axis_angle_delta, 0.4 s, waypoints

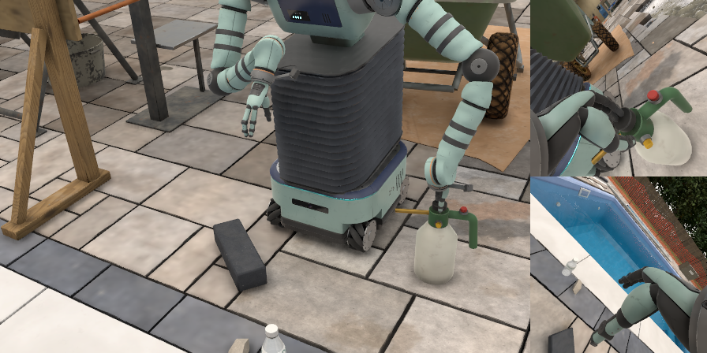R 483 0 588, 0 0 -100, 100 0 0, 81, tips 13 -10 103, 18 89 104, 3 90 105. L 198 428 284, -2 0 -100, 95 32 -2, 36, tips 12 -15 104, 18 -63 105, 4 -63 105. Camera 1675 828 1301, -70 -49 -52, -53 85 -8

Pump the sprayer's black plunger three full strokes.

right position: 0.0 0.1 0.0; rotation: -0.84 -0.55 -0.06 0.1; index: 0.0 0.0 0.0; middle: 0.0 0.0 0.0
left position: 0.1 0.0 0.0; rotation: -0.05 -1.00 -0.05 1.2; gripper: 3.8; thumb: 0.0 -0.1 0.0; index: -0.1 -0.2 0.1; middle: -0.1 -0.1 0.2
